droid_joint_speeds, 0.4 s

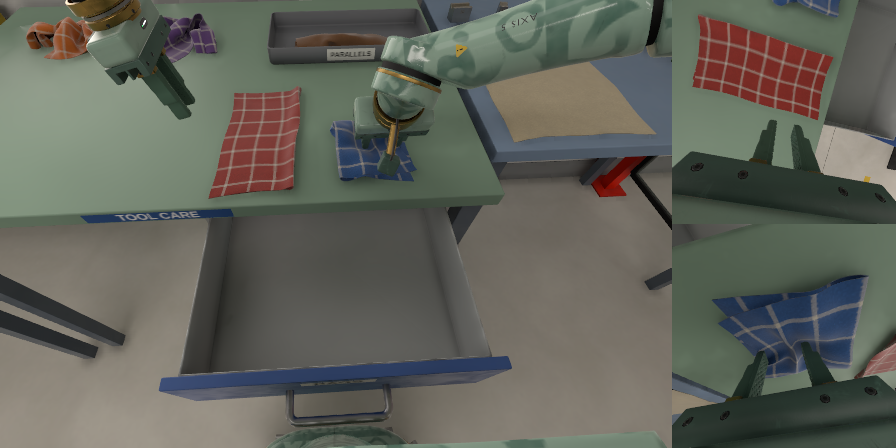R joints 119 21 -125 96 -125 63 -114, 611 -109 883, 47 -1 -88, -2 100 -2, 47. L joints 115 37 -102 77 -97 95 -80, 596 201 981, 1 -24 -97, -100 -2 0, 22. Torso joints 249. Base. Head -3 56. Camera 175 -4 1271, 56 -3 -83, -5 -100 0

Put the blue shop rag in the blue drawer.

[0.05, 0.01, 0.02, 0.01, 0.05, 0.03, -0.04, 0.57, 0.00, 0.00, 0.00, 0.00, 0.00, 0.00, 0.00, 0.80, 0.000, 0.000, 0.000, 0.000, 0.00, 0.00]
